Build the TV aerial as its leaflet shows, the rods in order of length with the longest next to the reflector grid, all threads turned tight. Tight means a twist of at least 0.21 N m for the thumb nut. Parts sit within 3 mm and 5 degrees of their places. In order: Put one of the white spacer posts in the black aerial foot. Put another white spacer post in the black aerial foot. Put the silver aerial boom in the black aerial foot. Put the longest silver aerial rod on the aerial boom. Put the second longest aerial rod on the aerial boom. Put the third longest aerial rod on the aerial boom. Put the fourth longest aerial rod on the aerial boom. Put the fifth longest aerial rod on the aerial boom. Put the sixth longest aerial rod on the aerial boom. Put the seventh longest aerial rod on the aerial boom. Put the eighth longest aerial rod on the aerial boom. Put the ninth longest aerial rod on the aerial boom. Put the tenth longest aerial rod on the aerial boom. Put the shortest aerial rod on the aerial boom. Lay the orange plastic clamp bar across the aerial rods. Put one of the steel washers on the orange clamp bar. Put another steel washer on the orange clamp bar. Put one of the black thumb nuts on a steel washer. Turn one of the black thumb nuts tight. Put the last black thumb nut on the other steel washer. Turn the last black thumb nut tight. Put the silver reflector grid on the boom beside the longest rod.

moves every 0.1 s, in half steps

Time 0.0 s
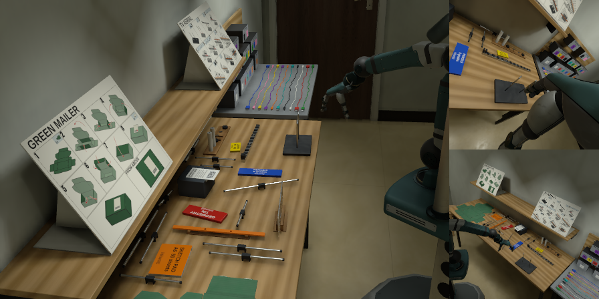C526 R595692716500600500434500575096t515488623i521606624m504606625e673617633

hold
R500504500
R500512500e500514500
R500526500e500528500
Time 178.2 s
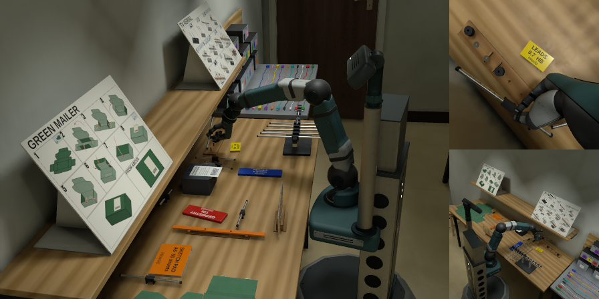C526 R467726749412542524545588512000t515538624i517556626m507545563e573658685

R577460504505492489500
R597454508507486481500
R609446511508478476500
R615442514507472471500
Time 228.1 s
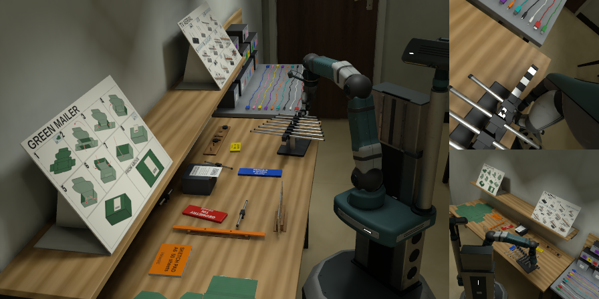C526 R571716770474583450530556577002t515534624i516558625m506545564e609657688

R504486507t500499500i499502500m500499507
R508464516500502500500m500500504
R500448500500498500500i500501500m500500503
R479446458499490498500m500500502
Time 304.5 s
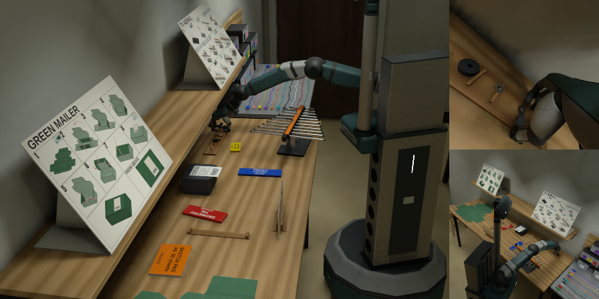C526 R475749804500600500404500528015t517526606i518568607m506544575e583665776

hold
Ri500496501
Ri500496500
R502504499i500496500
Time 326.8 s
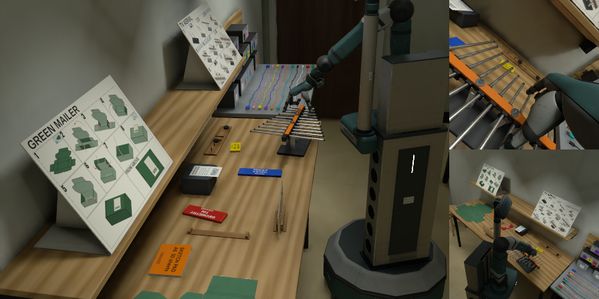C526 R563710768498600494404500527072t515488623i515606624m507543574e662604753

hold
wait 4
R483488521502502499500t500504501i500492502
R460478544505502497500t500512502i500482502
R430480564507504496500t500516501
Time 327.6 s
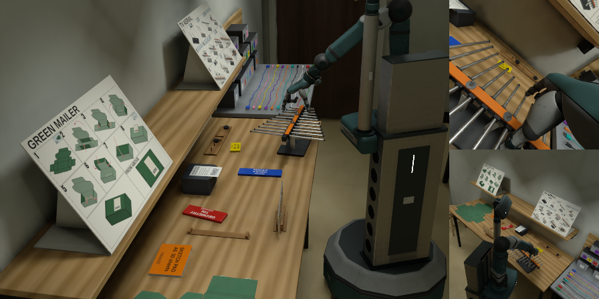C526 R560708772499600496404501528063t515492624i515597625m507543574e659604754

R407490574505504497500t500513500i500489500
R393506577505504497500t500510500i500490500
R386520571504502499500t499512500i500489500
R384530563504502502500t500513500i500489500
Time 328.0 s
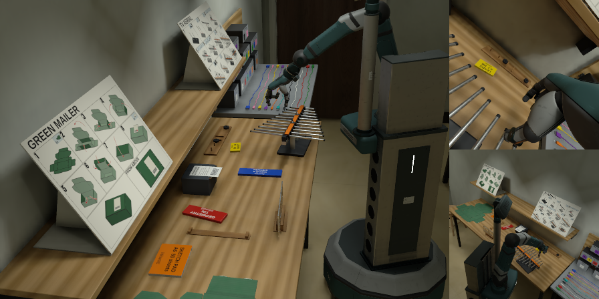C526 R539708787502600499405503530039t515508625i515581626m507543574e638608760

R382538557502502503500t500510500i500495500
R382544555502502503500t500498500
R381550553501502504500t500501499i501494499m500500499
R382552550502502506500t500503500i500497500m500500501
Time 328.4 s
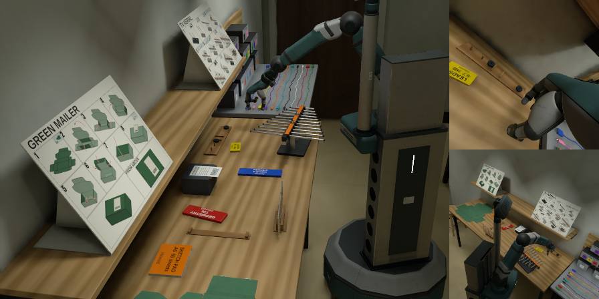C526 R515717798501600499405502532030t515514625i515575625m507543574e615620769

R384554546
R386554542t500501500i500499500m500500501
R394554540t500505499i500495499m500500498
R411552533t500502500i500501500m500501500
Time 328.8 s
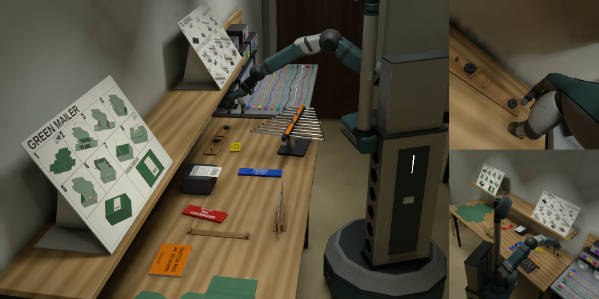C526 R492728807501600500405501532023t515519624i515571625m507543574e596639775

R430550525501500502500i500502500
R457544514
R480538506
R494522502
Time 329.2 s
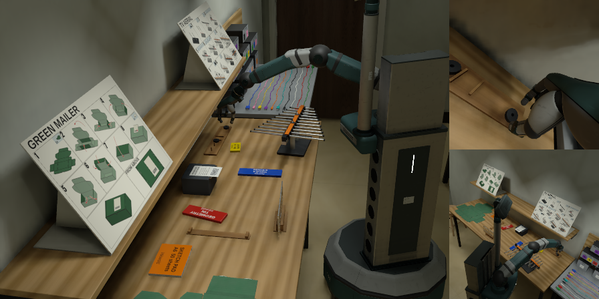C526 R482737811501600500405501532023t515521625i515573625m507544574e588653778

hold
R500500500
hold
R500502500
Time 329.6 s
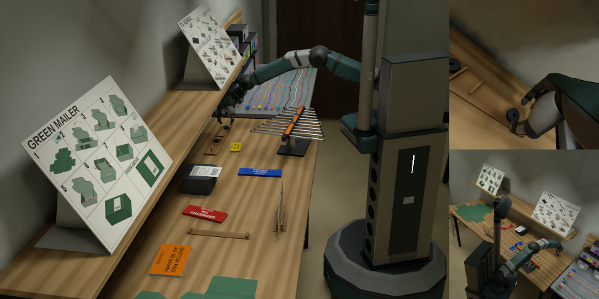C526 R482738811500600500405500532023t515521625i515573625m507544574e588654778

R500512500
R500522500
R502526499
R502522499
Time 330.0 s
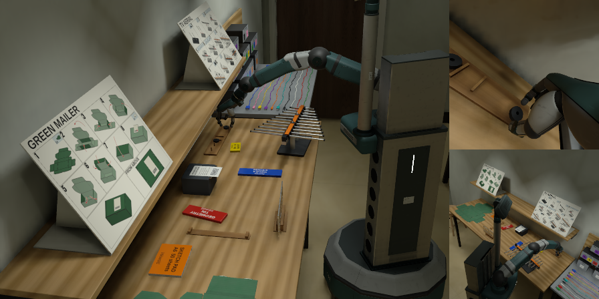C526 R481742811500600500405500532023t515521625i515573625m507544574e587656778

R500514500
hold
hold
hold
Rt500505500i500496500
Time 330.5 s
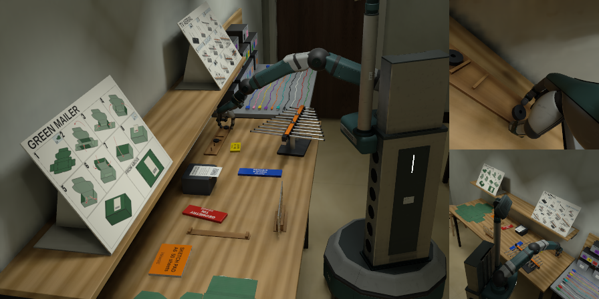C526 R481744811500600500405500532023t515521625i515573625m507544574e587657779

hold
Rt500505500i500496500
Rt500505500i500496500
Rt500504500i500496500
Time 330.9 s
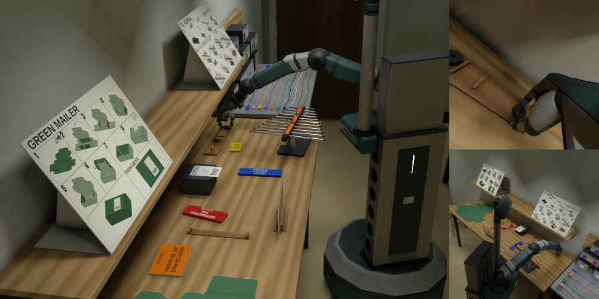C526 R481744811500600500405500532014t515527625i515569625m507544574e587657779

Rt500505500i500496500
Rt500502500i500499500
Rt500505499i500495499m500499498
Rt500509497i501491497m500500497
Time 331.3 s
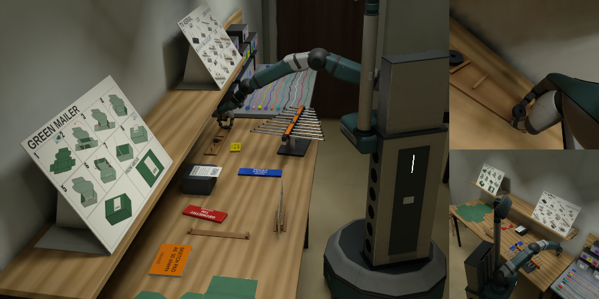C526 R481744811500600500405500532012t515528625i515568625m507544573e587657779

Rt501510497i502490497m500500497
R503488501t501511497i502489497m500500497
R502466499i501490498m500500497
R511448491m500500497
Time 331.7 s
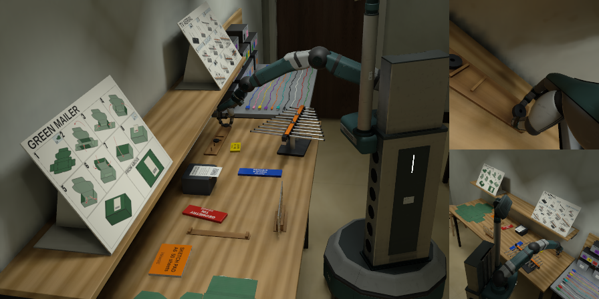C526 R482740811500600500405500532011t515529624i516567625m507544570e588655778

R528444477499498498500m500500497
R543446464
R549454458500496500500m500500497
R545464460500496500500
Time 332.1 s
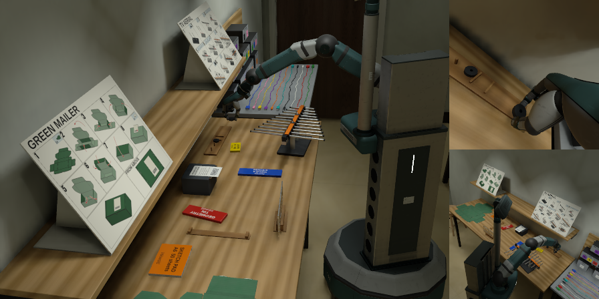C526 R490729803500600500405499530011t515529624i515567625m507544566e594641775

R539472464499496498500m500500497
R527482475
R513492487
Rm500501498
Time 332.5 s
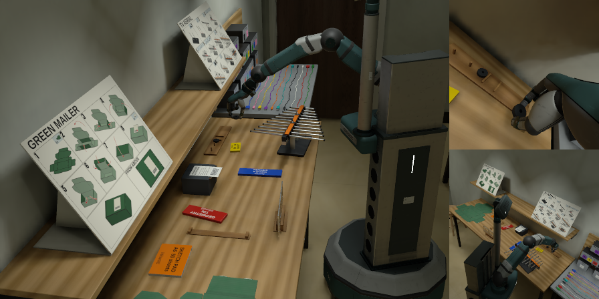C526 R495726799500600500404500529011t515529624i515567625m507544564e599634772

R500500500
hold
R511492491500498500500
R530482473500496500500
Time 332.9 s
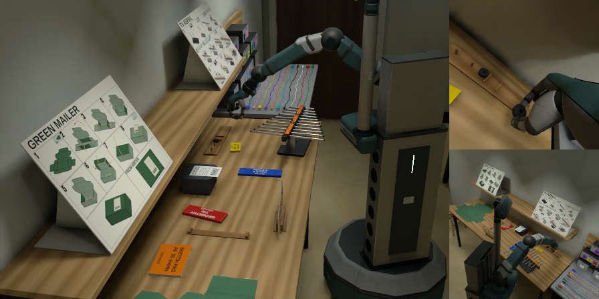C526 R496725798500600500404501528012t515529624i515567625m507545562e600634772

R556466451500494500500
R578456433500492500500
R590450423500490500500
R595450415500490500500
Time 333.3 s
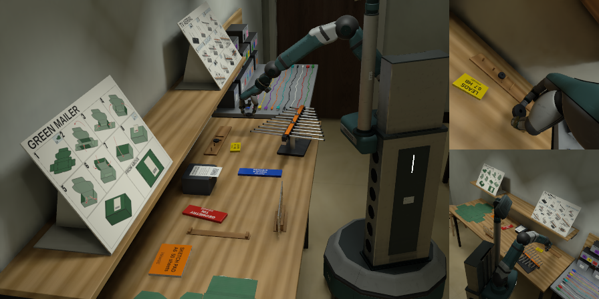C526 R512717784500600500403499523012t515529624i515566625m507545562e613621765

R598450413500488500500
R598452413499488498500
R600454412499486498500
R600456412499484498500
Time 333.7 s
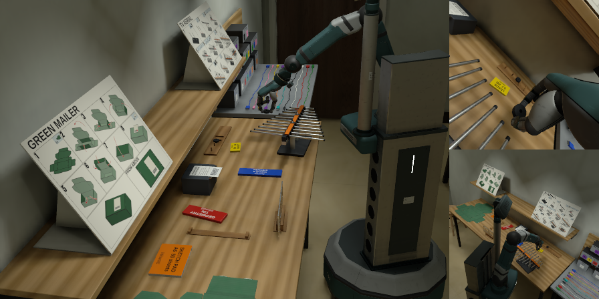C526 R532707767499600500401499513012t515529624i515566625m507545562e633609757

R599462410499484498500
R595468412499484498500
R586480421499484498500
R577492432499484498500
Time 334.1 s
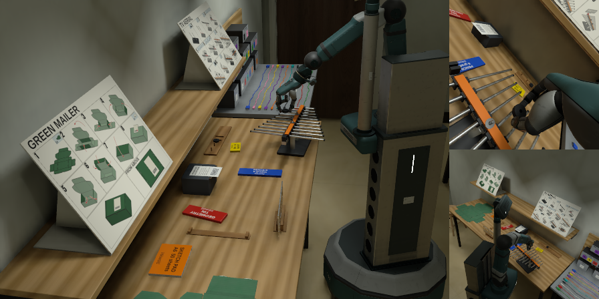C526 R551702751498600500400498502012t515529624i515566625m507545562e654604753

R553510450499488498500
R526528471
R508530487
R501516494
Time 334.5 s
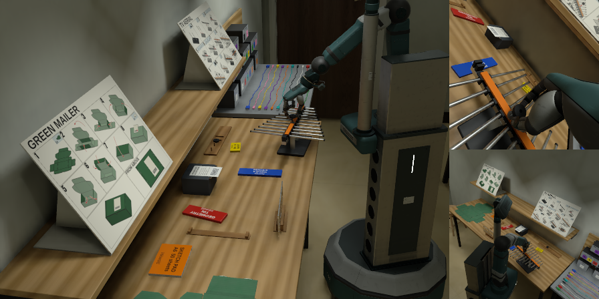C526 R556706747499600499400499498012t515529624i515566625m507545562e659604753

hold
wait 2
R500500500
hold
R500502500501498502500
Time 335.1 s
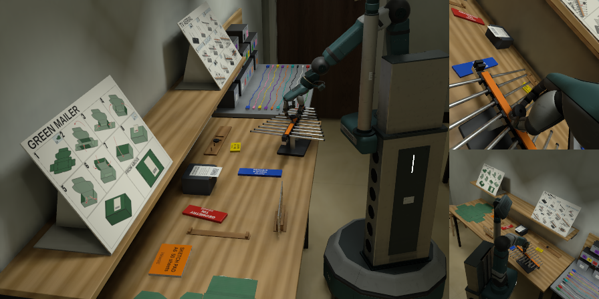C526 R556706746499600499400499498012t515529624i515566625m507545562e658604753

R498504501504496502500
R498504501503496501500
R500504500
R500506500
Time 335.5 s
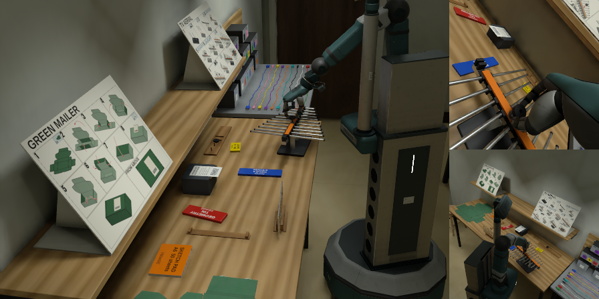C526 R556707746499600501400499496012t515529624i515566625m507545562e658604753

R500508500
R500512500
R502512499
hold
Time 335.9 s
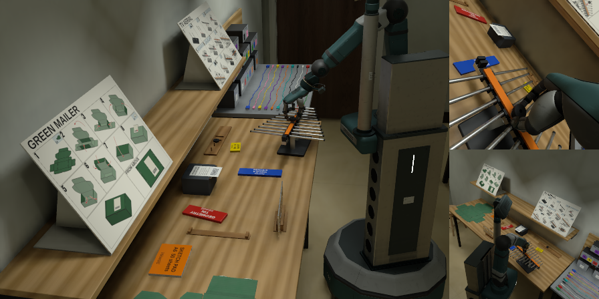C526 R556709746499600501400499496012t515529624i515566625m507545562e656604753

R500502500
hold
hold
Rt501505499i500495499
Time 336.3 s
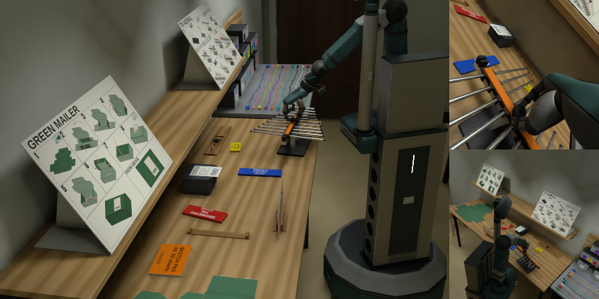C526 R556710746499600501400499496012t515529624i515566625m507545562e656604753

Rt500501500i501500500
Rt500498500i500502500
Rt500496500i500504500
Rt501488500i500510500m500499503
Rt501488500i500510500m500498507
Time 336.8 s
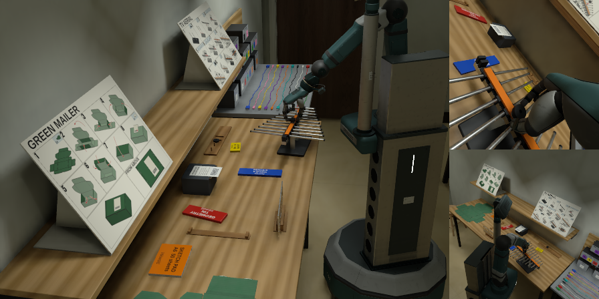C526 R556709746499600501400499496020t515524625i515572625m507545563e656604753

Rt500491500i500506500m500498507
Ri500502500m500499507
Rt500499500m499501505
Rm499501504
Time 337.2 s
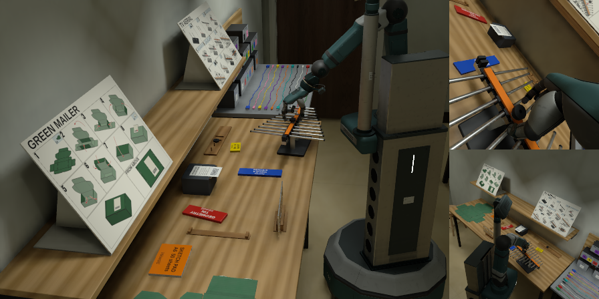C526 R556709746499600501400499496030t515515625i515578625m507543572e656604753

R504498499
R512496499499502498500
R512496499498502497500
R506496498
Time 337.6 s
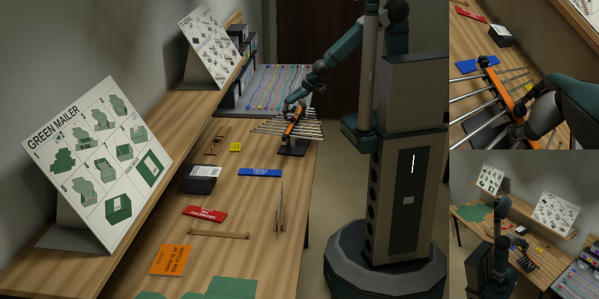C526 R558709746500600500400500497031t515515625i515578625m506544574e657604753

hold
hold
hold
R512500514500502500500
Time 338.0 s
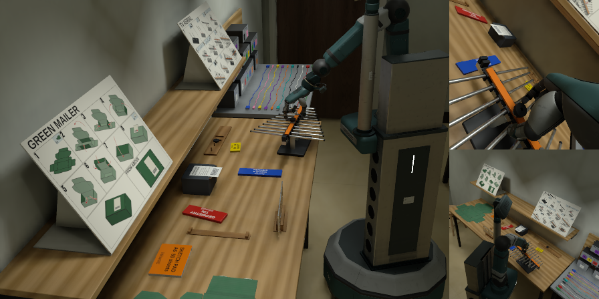C526 R558709746500600500400500497031t515515625i515578625m506544574e658604753

R523500523500506500500
R530500523500506500500
R533502517500504500500
R533502507i500495500
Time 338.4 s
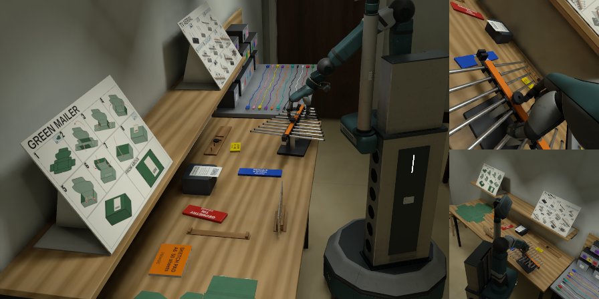C526 R563709750500600500400500501034t515515625i514583625m506544574e663604753

R533500495500498500500i501493500
R527500482500494500500i501492500
R518500473500492500500i502493500
R505500465499490498500i503495500
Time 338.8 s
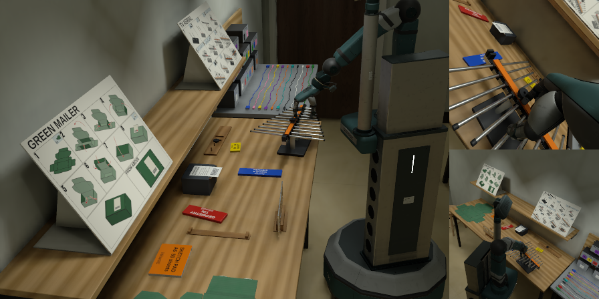C526 R568709747499600500400499498030t515515625i515576625m506543574e668604753

R493500464501490497500
R481500472500492500500i500501500
R473502482500494500500i499504500
R468502492500498500500i499505500
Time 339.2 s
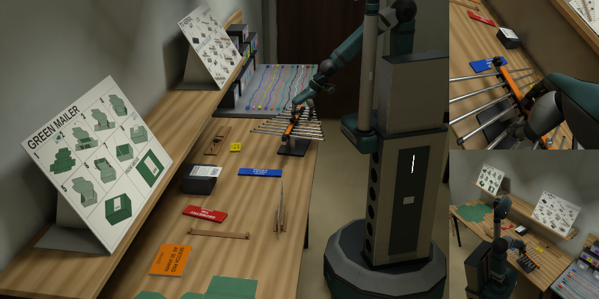C526 R564709742500600500400500492028t515515625i516573625m506543574e664604753

R467500505500502500500i499507500
R473498518498506501500i499508500
R483500528500508500500
R496500534500510500500i498504500
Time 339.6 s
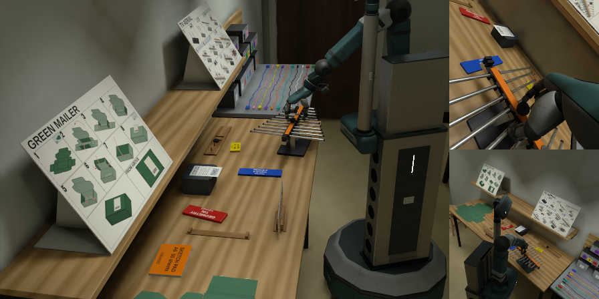C526 R559709746500600500400500496032t515515625i516582625m506544574e659604753

R509500532500510500500
R519500525i499499501
R527500518500504500500i499497501
R532500508i500495500
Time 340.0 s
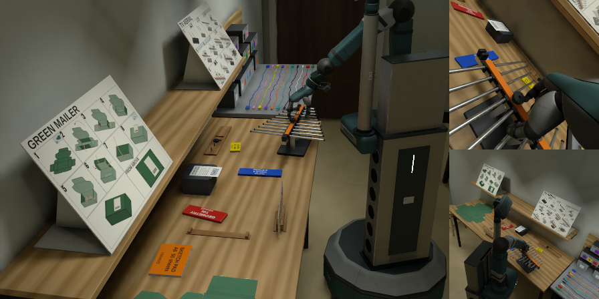C526 R563709750500600500400500501034t515515625i513585626m506544574e663604753

R533500495500498500500i501493500
R527500482500494500500i502492500
R518498473500492500500i502492500
R504500466500490500500i503494500
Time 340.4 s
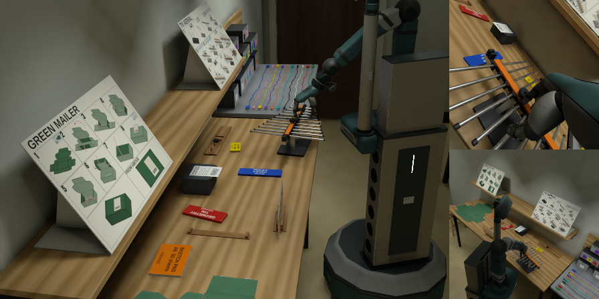C526 R568709747500600500400500497030t515515625i514576626m506543574e668604753

R491500465500490500500
R479500473500492500500i501501500
R473500482i500504500
R468500492i499505500
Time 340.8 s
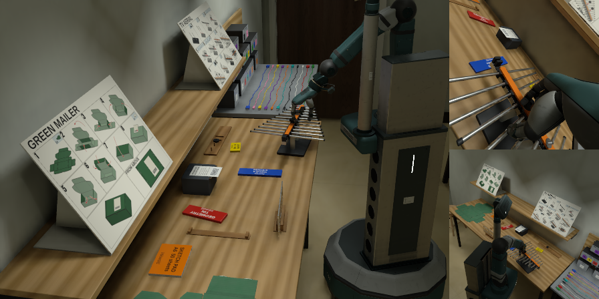C526 R564709742500600500400500493028t515515625i516573625m506544574e664604753

R469500504500502500500i499506500
R473500518500506500500i498507500
R483500528500508500500i498507500
R496500534500510500500i498505500
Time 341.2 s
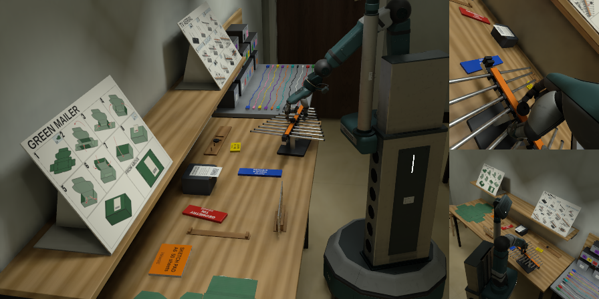C526 R559709746500600500400500496032t515515625i515582625m506544574e659604753

R509500532500508500500i498501500
R519500525500508500500i499499500
R527500518i500497500
R532500508i501495500
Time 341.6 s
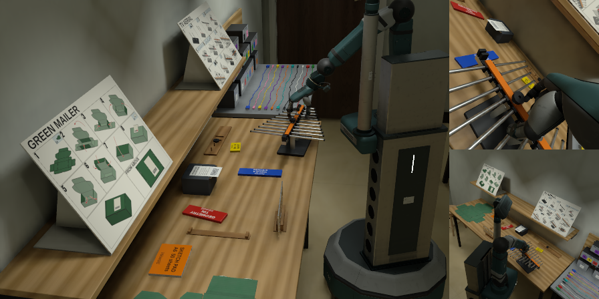C526 R563709750500600500400500501034t515515625i513584625m506544574e663604753

R531500496500498500500i501494500
R527500482500494500500i501492500
R518500473500492500500i502492500
R505500465500490500500i503493500
